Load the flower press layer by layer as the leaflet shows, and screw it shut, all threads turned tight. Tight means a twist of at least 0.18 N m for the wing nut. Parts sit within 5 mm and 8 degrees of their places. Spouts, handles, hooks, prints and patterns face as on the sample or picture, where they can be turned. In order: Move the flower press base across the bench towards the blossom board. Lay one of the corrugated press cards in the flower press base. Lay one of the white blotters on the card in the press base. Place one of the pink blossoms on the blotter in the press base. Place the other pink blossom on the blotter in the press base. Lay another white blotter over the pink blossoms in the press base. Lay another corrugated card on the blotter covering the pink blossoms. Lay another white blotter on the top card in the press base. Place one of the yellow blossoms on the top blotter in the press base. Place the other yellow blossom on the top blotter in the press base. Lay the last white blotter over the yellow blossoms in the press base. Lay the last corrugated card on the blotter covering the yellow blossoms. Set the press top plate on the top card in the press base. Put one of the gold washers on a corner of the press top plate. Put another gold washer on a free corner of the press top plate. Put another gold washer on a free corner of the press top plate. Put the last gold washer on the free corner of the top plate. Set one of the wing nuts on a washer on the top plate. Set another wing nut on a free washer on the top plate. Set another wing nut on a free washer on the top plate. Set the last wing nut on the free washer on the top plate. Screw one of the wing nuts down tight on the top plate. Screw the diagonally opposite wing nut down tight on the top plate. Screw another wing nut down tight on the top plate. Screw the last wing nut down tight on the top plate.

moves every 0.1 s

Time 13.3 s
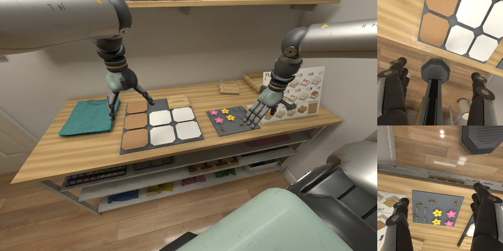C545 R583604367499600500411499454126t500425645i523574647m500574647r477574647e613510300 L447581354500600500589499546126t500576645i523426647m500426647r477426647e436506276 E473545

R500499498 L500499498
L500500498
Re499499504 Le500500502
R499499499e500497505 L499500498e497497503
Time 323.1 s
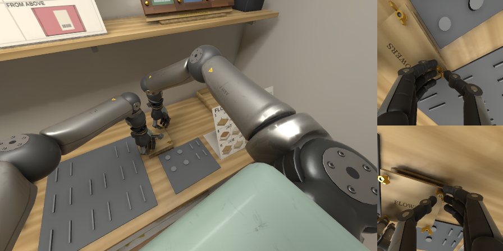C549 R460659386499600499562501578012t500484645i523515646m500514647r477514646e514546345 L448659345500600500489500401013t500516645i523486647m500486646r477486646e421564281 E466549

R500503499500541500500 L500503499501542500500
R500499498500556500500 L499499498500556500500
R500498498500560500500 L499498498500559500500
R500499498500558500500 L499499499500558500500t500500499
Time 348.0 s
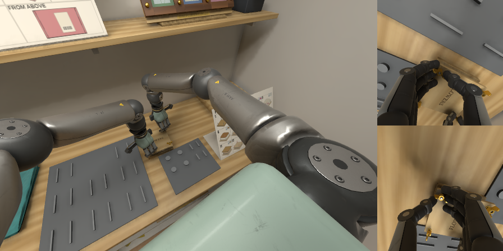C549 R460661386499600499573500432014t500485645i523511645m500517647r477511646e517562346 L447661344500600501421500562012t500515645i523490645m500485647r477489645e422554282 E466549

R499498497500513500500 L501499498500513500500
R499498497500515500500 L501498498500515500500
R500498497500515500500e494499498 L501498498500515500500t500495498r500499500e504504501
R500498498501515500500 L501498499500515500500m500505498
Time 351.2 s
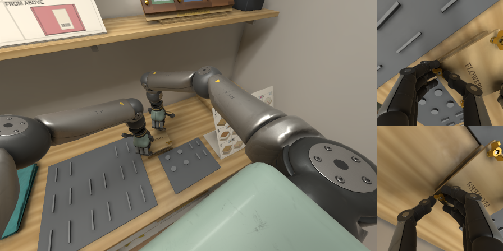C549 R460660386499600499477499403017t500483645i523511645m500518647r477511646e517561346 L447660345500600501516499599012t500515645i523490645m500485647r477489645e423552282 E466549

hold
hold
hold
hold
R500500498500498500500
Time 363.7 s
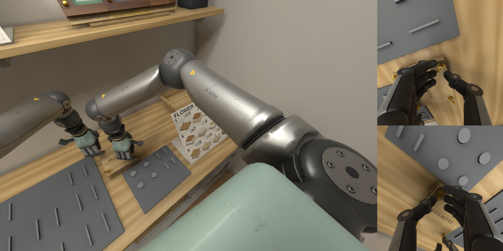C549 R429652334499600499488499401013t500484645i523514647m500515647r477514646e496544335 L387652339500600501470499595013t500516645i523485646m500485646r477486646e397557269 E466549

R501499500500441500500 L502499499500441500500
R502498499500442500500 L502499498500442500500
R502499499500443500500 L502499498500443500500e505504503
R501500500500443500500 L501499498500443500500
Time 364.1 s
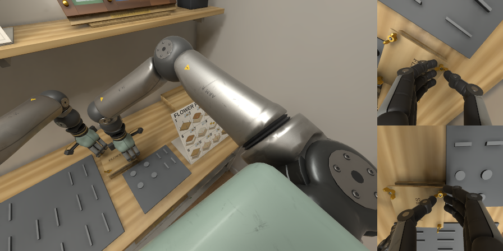C549 R429652334499600499576500435013t500484645i523514647m500515647r477514646e494537332 L388652339500600501404500528013t500516645i523485646m500485646r477486646e398560269 E466549

R501500500500444500500 L501498499500444500500e505500504
R501500499500444500500 L501500498500443499500e504498503
R502501499501444500500e493496493 L501501498500443500500e505500503
R501505499500458500500e497507500 L502506498500458500500
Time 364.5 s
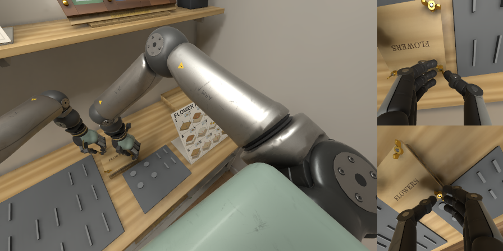C549 R429652334499600500600501505013t500484645i523514647m500515647r477514646e491531328 L387652339500600501411501455013t500516645i523485646m500485646r477486646e398559269 E466549

R501511499500482500500e499516504 L502511499500483500500
R500510500500512501500e505530512 L501510499500512500500
R500504499500539501500e511537517 L502504499500539500500
R502500500500554500500 L502499498501554500500
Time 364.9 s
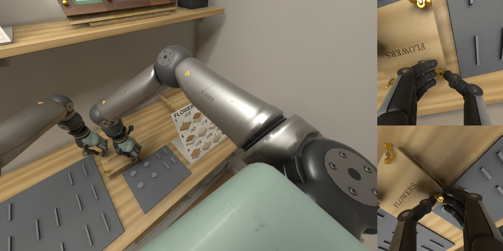C549 R429656334499600499600501494013t500484645i523514647m500515647r477514646e494542333 L387656339500600501406501465013t500516645i523485646m500485646r477486646e399561269 E466549

R502499499500559500500 L502498498501559501500
R501499499500558500500 L501498498500558501500
R501499499500556500500e502515504 L501498498500557500500m500501500
R501499499500557500500 L501499499500557500500
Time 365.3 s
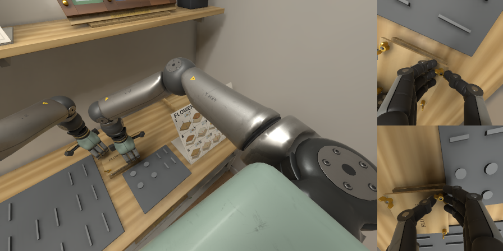C549 R429656334499600499549500413014t500483645i523514647m500515647r477514646e497550336 L387656339501600501420500560015t500517645i523485646m500485647r477486646e398556269 E466549

R501498499500558501500e502514501 L501498499500558501500
R501499499500559501500 L502498499500559501500
R500499499500559500500 L502498499501559500500t500498500
R500500499500559500500e500515499 L502500498500559500500
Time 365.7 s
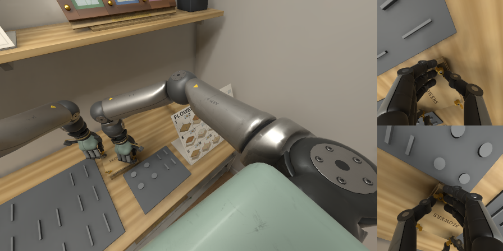C549 R429658334499600499473499404014t500483645i523514647m500515647r477514646e498559337 L387658339500600501485499599014t500517645i523485646m500485647r477486646e400552270 E466549

R500499499500556501500m500498500e500506501 L501499498500556501500
R501498499500556501500e499502500 L501499498500556501500e503500501
R501498500500557500500e497497497 L501498498500557500500t500498499
R501499499500556500500m500498499 L501500498500556500500e502502503
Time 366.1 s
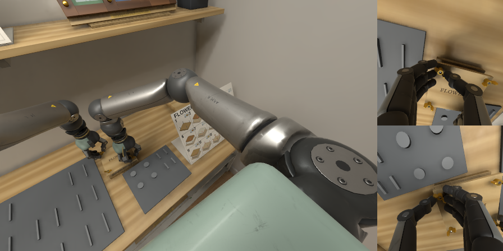C549 R429656334499600499406499466014t500483645i523514647m500515647r477514646e499558337 L388656339500600501573499568013t500516645i523485646m500485647r477486646e401548271 E466549

R501499499500556501500e498502499 L501499498500555501500e502506501
R501499500500549501500m500498499 L501499497500548500500
R501498499500527500500 L501498498500527500500
R501499499500509500500 L501499498500509500500
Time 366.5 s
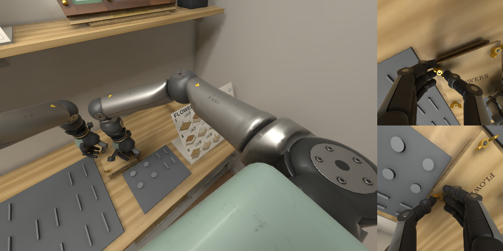C549 R429656334499600499402499522014t500483645i523514647m500515647r477514646e499559337 L388656339501600501598499519012t500515645i523485646m500485647r477486646e401546271 E466549

R501499499t500501499
hold
Rt500502499m500498499 Lt500500499
Lt500501500
Rt500502500
R502498499
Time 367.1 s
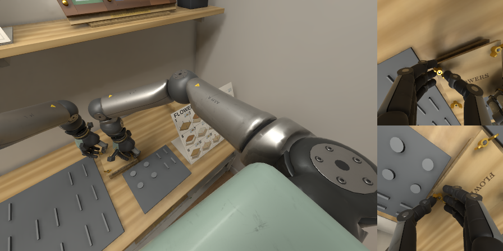C549 R429656334499600500402499522013t500484645i523514647m500514646r477514646e499559337 L388656339501600501598499519013t500516645i523485646m500485647r477486646e401546271 E466549

hold
hold
R501497499500476500500e494482497 L501496499500475500500
R502494499500451500500 L501493499500451500500
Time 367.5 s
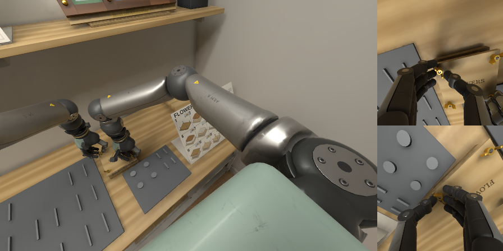C549 R429655334499600499400499508012t500484645i523514647m500514646r477514646e498555337 L388655339500600501594499533013t500516645i523485646m500485647r477486646e400547270 E466549

R502491499500443500500m500499500e495476496 L501492498500443500500
R501491498500443499500t500499500m500501501e495482497 L502491498500443500500
R501492500500443499500 L502493499500443500500
R501496500500442500500 L501495498500442499500
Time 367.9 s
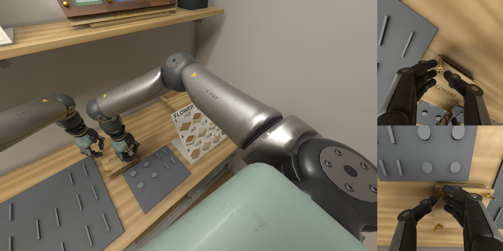C549 R429652334499600499437499422012t500484645i523514647m500514647r477514646e497547336 L388652340500600501526499597013t500516645i523485646m500485647r477486646e398551269 E466549

R501498499500441500500 L501498498500441499500
R501498499500441500500e493483492 L501498499500441500500
R501499499500440500500 L502499498500440500500
R502499499500441500500 L502499498500441500500
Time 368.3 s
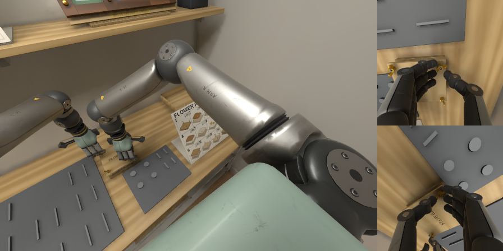C549 R429651334499600499522499402013t500484645i523514647m500514647r477514646e495539333 L387651339500600502440499580013t500516645i523485646m500485647r477486646e397556268 E466549

R502499500501442500500 L502499498500442499500
R502500500500441500500e490485488 L502499498500441499500
R501499500500443500500 L501499498499443500500e508505504
R500499499500444500500e493494492 L501500498499444500500
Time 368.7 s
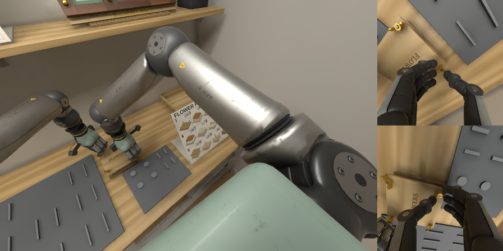C549 R430651334499600499589500455013t500484645i523514647m500514647r477514646e492531328 L388651339500600501400500505013t500516645i523485646m500485647r477486646e398559269 E466549

R501500499500445500500e496501497 L502500499500445500500e506502504
R502502500500445500500e497503499 L502502499500444500500e505501503
R501507499500460500500e497509500 L501506499500460500500
R501511499e499516504 L501510498500485500500
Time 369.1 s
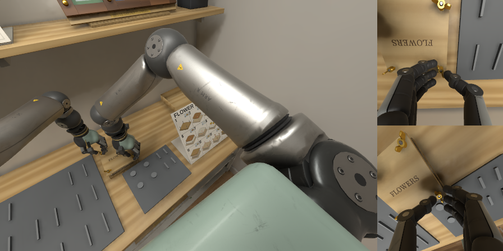C549 R429654334500600499598501520013t500484645i523514647m500514647r477514646e490532328 L387654339500600501418501442013t500516645i523485646m500485647r477486646e398560269 E466549

R500509499500514501500e507529514 L502509498500514500500
R500503499500541501500e512535518 L501503499501542500500
R502500500500555500500 L501499499501555500500
R502499499500558500500 L502498498500558501500
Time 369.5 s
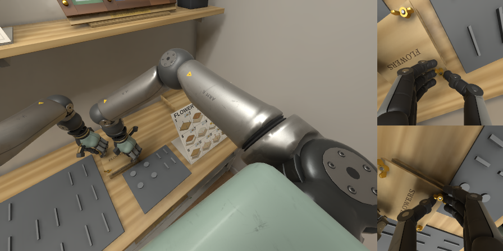C549 R429656334499600499591501458013t500483645i523514647m500514647r477514646e495544334 L387656339501600501400501501013t500517645i523485646m500485647r477486646e398560269 E466549

R501499499500558500500 L502499498500558501500
R501499500500556500500 L501499499500557501500
R501499500500556500500t500501500e501514502 L501499499500557500500t500499500
R501499500500557500500m500500499 L502498499500557500500
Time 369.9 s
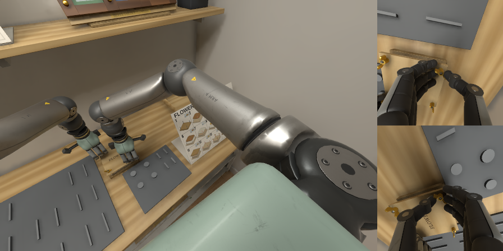C549 R429656334499600499528499404014t500483645i523514647m500515647r477514646e497551336 L387656339500600501436500577014t500517645i523485646m500485647r477486646e399555270 E466549

R501499499500559500500 L502499499500559500500
R501498499500560500500m500499499 L502499499500559501500t500498500
R501498499500558501500t500501499e501513501 L502498499501557501500
R501499499500558501500e498505500 L502499498500558500500
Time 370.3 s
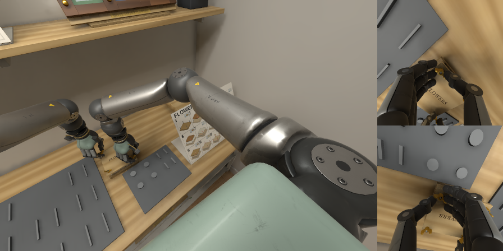C549 R430656334499600499442499419014t500484645i523514647m500516647r477514646e499557337 L387656339500600501520499598013t500516645i523485646m500485647r477486646e400549270 E466549

R501499499500555500500m500498499e498503498 L502499498500556500500e506498503
R500498499500555500500t500501500e497502498 L502499498500556500500e504503503
R500499499500557500500e497499498 L502500498500556500500e503505503
R501498499500557501500m500498500e499501499 L502499498500556501500e502504501
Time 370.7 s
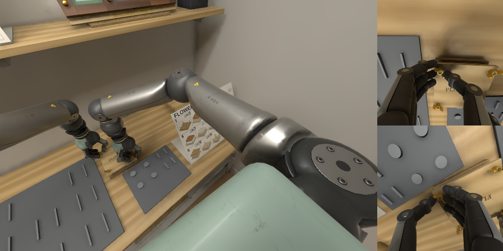C549 R429656334500600499401499489014t500483645i523514647m500515646r477514646e498557337 L388656340500600501586499550013t500516645i523485646m500485647r477486646e401547271 E466549

R501497499500539501500t500502500m500498500 L501498497500538501500
R501496499500494500500 L501496498500494500500
R501493499500456500500t500502499 L501493498500457499500
R501491499500443500500 L501491498500443499500
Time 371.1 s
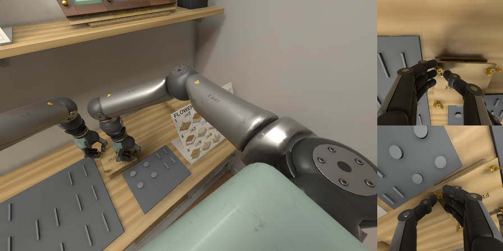C549 R429654334499600499405499468011t500485645i523514647m500514646r477514646e499556337 L388654339501600501574499567012t500516645i523485646m500485647r477486646e399548270 E466549

R502491499501441500500t500499500m500501500 L501491498500441500500t500501500
R501494499500442500500m500501500 L501494498500441500500
R502496500500441499500 L501496498500440500500
R501498500501440499500 L502498498500440499500
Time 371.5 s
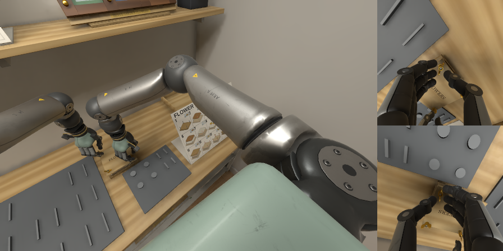C549 R429652334499600499454499411012t500484645i523514647m500514646r477514646e498548336 L387652339500600501506499600013t500516645i523485646m500485647r477486646e397553269 E466549

R501499499500441500500e493482493 L502499499500441499500
R502499499500441500500 L501499498499442500500
R502499500500442500500 L501499498499443500500
R501500499500443500500 L502499499500443500500
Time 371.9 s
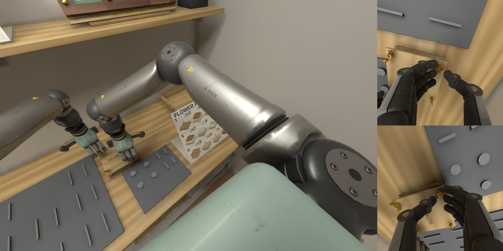C549 R429651334499600499551500414013t500484645i523514647m500514646r477514646e495540334 L387651340500600501419500558013t500517645i523485646m500485647r477486646e398558269 E466549

R501499499500445500500 L502500498500444500500
R501499499500445500500e490484489 L501499498500445500500e505504503
R502500499500444500500 L501499498500444500500e505498503
R502501500501445500500 L501500498500444500500e505497503
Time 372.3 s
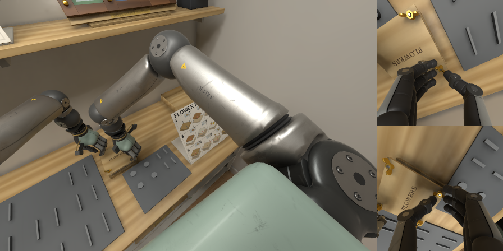C549 R430652334499600499598500482013t500484645i523514647m500514646r477514646e492533329 L388652340500600501403500477013t500517645i523485646m500485647r477486646e398560269 E466549

R501503500500448500500e494499494 L502503498500448500500
R500507499500468500500e498512502 L502507499500468500500
R501512499500493500500e502522508 L501512499500493500500
R500508500500523501500e510532516 L501508499501523500500
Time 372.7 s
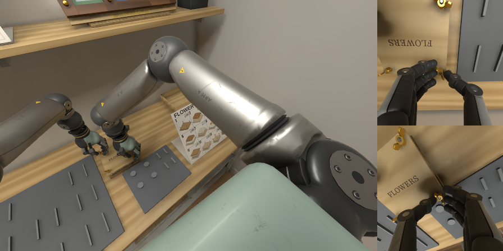C549 R429655334499600499598501519013t500484645i523514647m500514646r477514646e491536330 L387655340500600501418501443013t500517645i523485646m500485647r477486646e399562270 E466549

R501502499500547501500e513534517 L502502498500547500500
R502498500500557500500 L502498498500557501500
R502498499500559500500 L502498498500559501500
R501498499500558500500t500501500 L501498498500558500500t500499499
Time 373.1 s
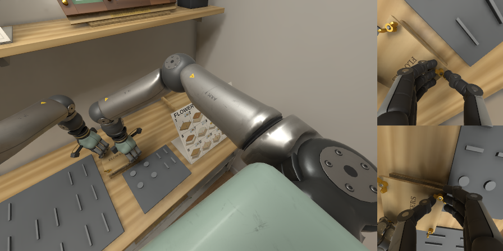C549 R430655334499600499575500434014t500483645i523514647m500515646r477514646e496547335 L388656339500600501404500530014t500517645i523485646m500485647r477486646e399558269 E466549

R501499499500556500500e501514502 L501498499500557500500
R501499500500557500500 L501498499500557500500t500498499
R501499499500558500500t500502499 L501498499501558500500
R501499499500559500500 L501499498501559501500
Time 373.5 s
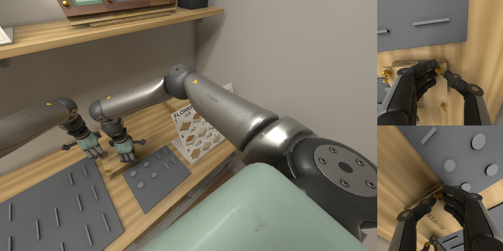C549 R430656334499600499499499400014t500483645i523514647m500515647r477514646e498554337 L387656339500600501461499592014t500517645i523485646m500485647r477486646e399554270 E466549

R500499499500559500500t500502499m500498500 L501498498500559501500t500497499
R500499499500558501500e500509500 L502498499500558501500
R501499499500557501500e499502500 L502499499500556500500
R501498499500556500500e497498498 L502499498500556500500e504497504
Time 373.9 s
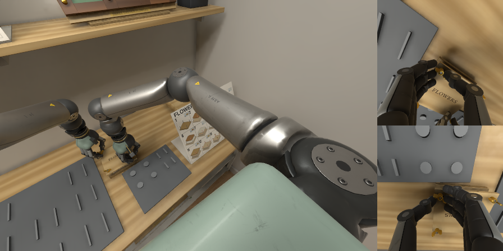C549 R430655334499600499423499437013t500484645i523514647m500515647r477514646e499557337 L387655339500600501545499589014t500517645i523485646m500485647r477486646e400547271 E466549

R501499499500557500500e497500498 L502498498500557500500e504503503
R501499499500557500500e498502498 L501499498500557501500e503505502
R501499499500556501500t500501500e498499499 L501500498500556501500t500497500
R501499499500541501500 L501499497500540500500
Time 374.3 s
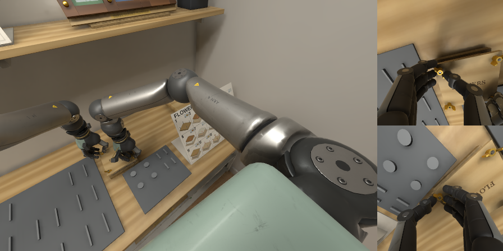C549 R430656334499600499400499507013t500484645i523514647m500515647r477514646e499558337 L388657340500600501594499534013t500516645i523485646m500485647r477486646e401547271 E466549

R501499499500518500500 L501499497500518500500t500498500
hold
R500499499500500500500m500498499
hold
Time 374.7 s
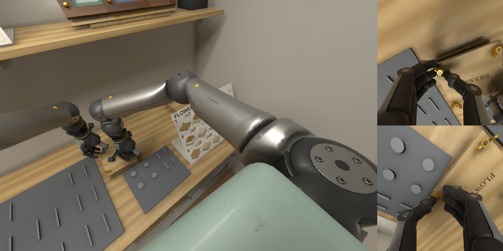C549 R429657334499600499403500522013t500484645i523514647m500515647r477514646e499559337 L388657339500600501598499518012t500515645i523485646m500485647r477486646e401546271 E466549

Lt500500499
R501499499500495500500e497494498 L501499498500494500500
R501497499500473500500e494481497 L501496499500473500500e498520499
R501494499501452500500 L501493498500452500500t500501500e495524498
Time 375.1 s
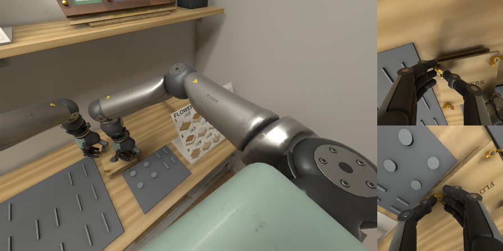C549 R429656334499600499400499505012t500484645i523514647m500514646r477514646e498554336 L388655340500600502594499535012t500515644i523485646m500485647r477486646e400548270 E466549

R501491499501444500500t500500499m500501500 L500492496500443499500
R502491499500443500500t500499500 L501491498500443500500
R502493500500443499500t500499500 L501493499500443500500
R502495500500444499500 L503495499500444500500
